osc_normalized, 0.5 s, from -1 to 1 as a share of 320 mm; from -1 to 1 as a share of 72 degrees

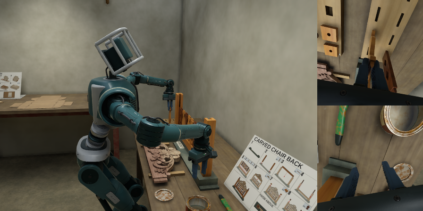R 400 -369 840, 0 0 -100, -88 -48 0, 50. L 476 525 879, 0 -25 -97, 100 -1 0, 9. Base. Camera 30 -1269 1419, 18 95 -27, 98 -19 2

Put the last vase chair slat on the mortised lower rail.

[0.000, 0.000, 0.000, 0.000, 0.000, 0.000, 0.09, -0.030, -0.067, 0.174, 0.000, 0.000, 0.000, 1.00, 0.000, 0.000, 0.000]
